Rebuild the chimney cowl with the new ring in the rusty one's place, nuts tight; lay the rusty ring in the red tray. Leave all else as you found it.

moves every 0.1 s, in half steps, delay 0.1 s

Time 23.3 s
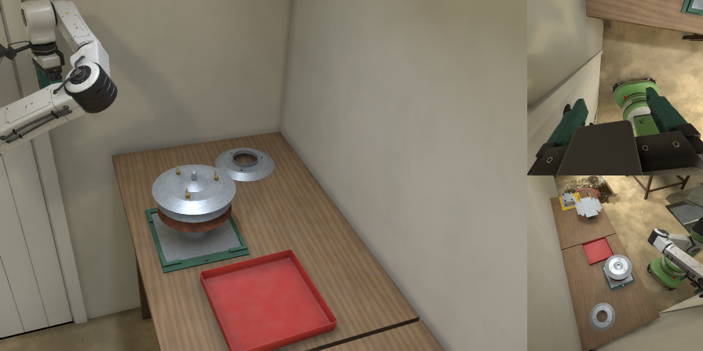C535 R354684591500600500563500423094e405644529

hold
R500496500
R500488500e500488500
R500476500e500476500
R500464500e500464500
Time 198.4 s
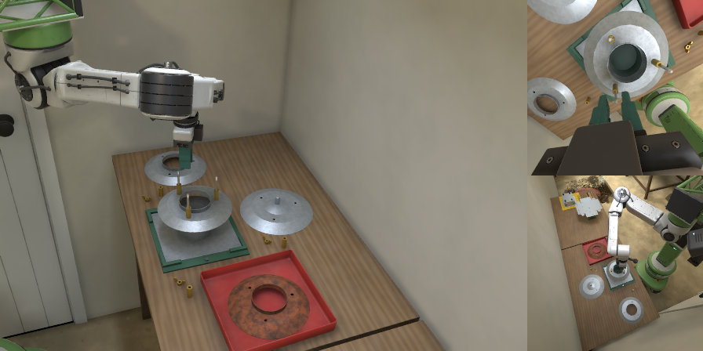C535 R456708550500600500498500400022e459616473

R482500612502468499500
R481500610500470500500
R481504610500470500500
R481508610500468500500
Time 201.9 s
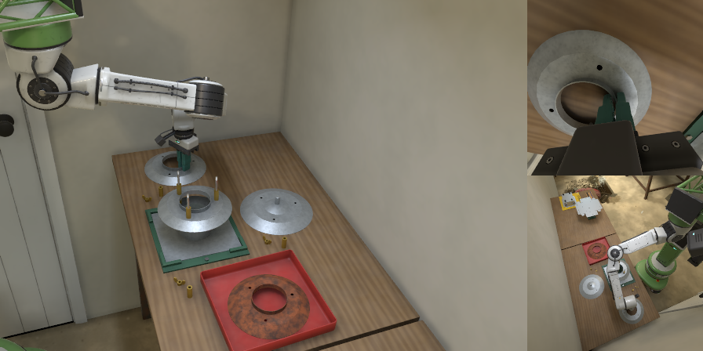C535 R446758614500600500578500437004e470657547

hold
hold
hold
R499474498e504490493
R499448498e509472489
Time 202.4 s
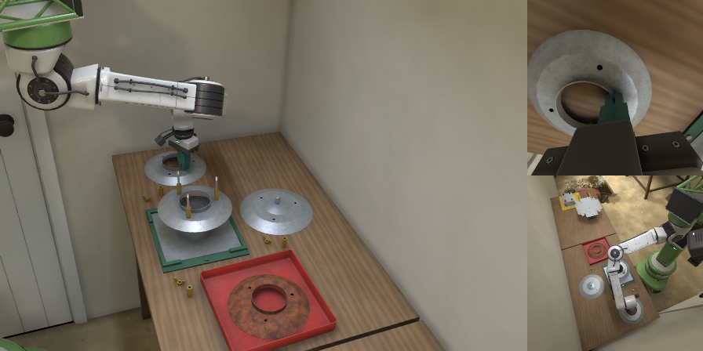C535 R446758613500600500578500437003e470657547

R500422500e512454490
R499406498e512444486
R500394494
R504392486
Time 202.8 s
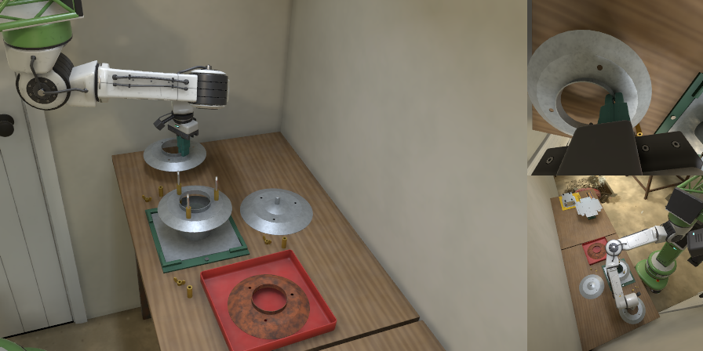C535 R446741613500600500578500437003e472648544

R509394474
R511396461
R515406447
R521418433
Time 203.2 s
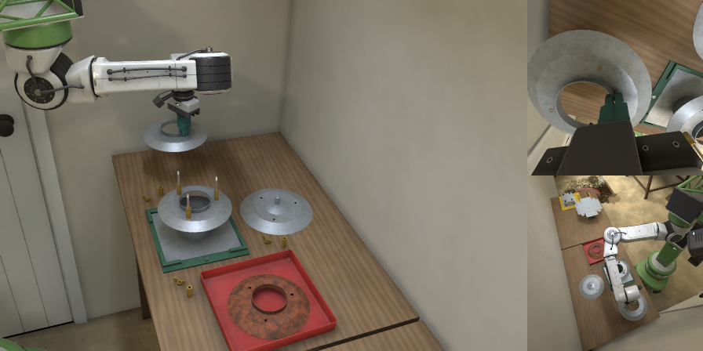C535 R448718606500600500578500437003e474633536

R527436417
R528452408
R530470401
R532482398
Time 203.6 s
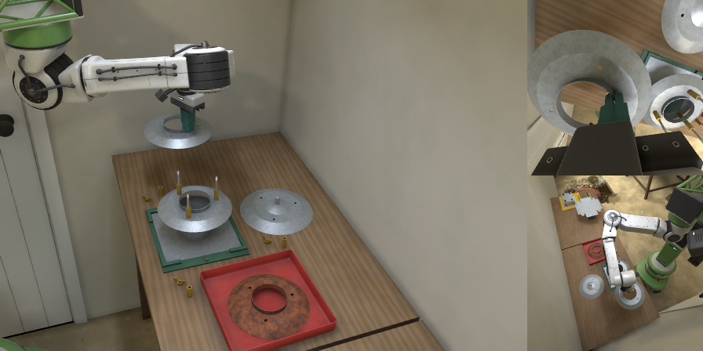C535 R454706588500600500578500437003e474622516

R533492396
R533496396
R532498394
R532498394500500500500
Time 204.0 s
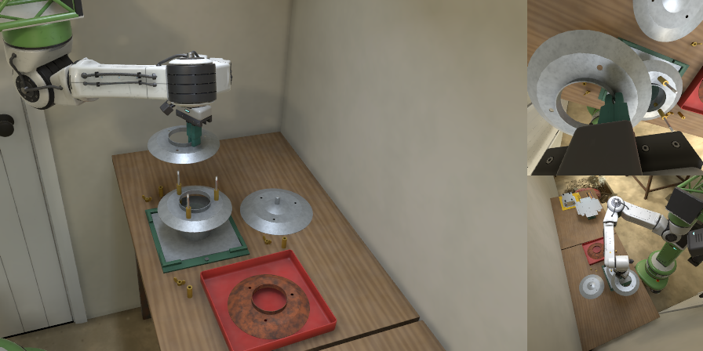C535 R460705569500600500578500437003e469618492

R532498394
R533500396
R532508400
R528516408
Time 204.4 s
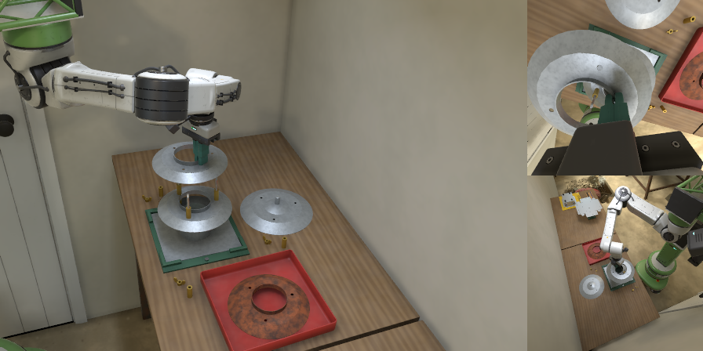C535 R468705543500600500578500438003e457616470

R521528437
R511532467
R503522491
hold
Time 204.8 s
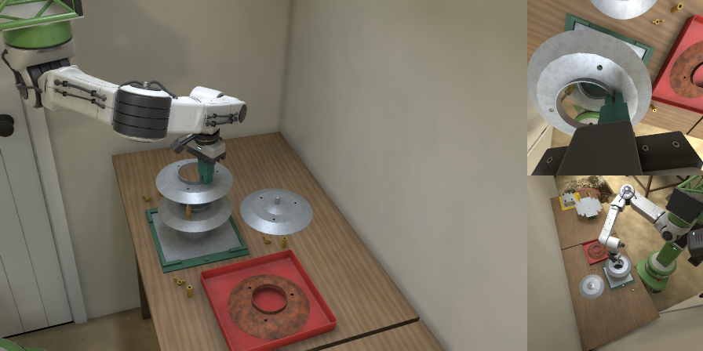C535 R472711532500600500578500438003e450620459

hold
R500498500
hold
R498502501
R498506501
R498510501501498502500
